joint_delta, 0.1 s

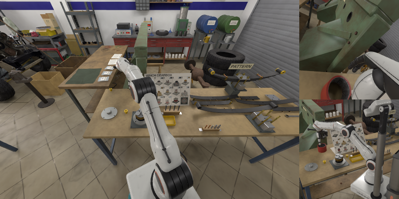R joints 1 47 56 -54 69 50, 851 -106 132, 0 0 -100, 57 -82 0, 125, tips 21 -7 177, 33 140 178, 9 140 178, -14 57 94, -30 55 85. Torso joints 508. Base. Camera 18 121 720, 66 -31 -69, -42 -91 0

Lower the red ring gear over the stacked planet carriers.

R500500514499484517501t500500499m500500500r500500500l500500501
